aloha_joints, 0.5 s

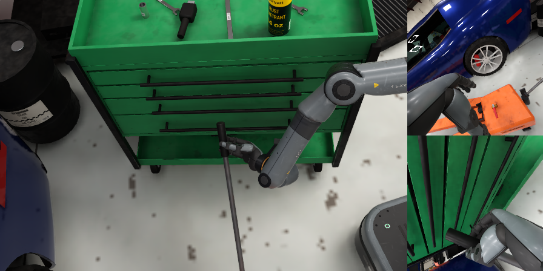R joints 73 40 -122 61 -150 71 100, 647 -443 671, 83 -52 21, -19 -61 -77, 20, tips 16 23 124, 25 60 124, 6 60 124, -14 58 120. L joints 30 53 -13 127 44 -98 44, 555 243 921, 0 0 -100, -100 0 0, 96, tips 17 13 122, 29 -106 123, 6 -107 125, -18 -107 121. Torso joints 505. Camera 753 206 1907, -3 -49 -87, -95 28 -12
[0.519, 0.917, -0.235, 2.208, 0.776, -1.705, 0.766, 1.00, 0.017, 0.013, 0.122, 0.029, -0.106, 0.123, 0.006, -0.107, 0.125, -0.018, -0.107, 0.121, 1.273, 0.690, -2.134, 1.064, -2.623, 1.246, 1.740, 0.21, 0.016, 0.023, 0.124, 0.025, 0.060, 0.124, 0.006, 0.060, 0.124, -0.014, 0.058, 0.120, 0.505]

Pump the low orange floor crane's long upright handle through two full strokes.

[0.532, 0.914, -0.247, 2.201, 0.774, -1.709, 0.769, 1.00, 0.017, 0.013, 0.122, 0.029, -0.106, 0.123, 0.006, -0.107, 0.125, -0.018, -0.107, 0.121, 1.052, 0.640, -2.059, 0.742, -2.655, 0.929, 1.805, 0.06, 0.020, 0.058, 0.112, 0.024, 0.044, 0.118, 0.006, 0.055, 0.121, -0.014, 0.055, 0.119, 0.505]
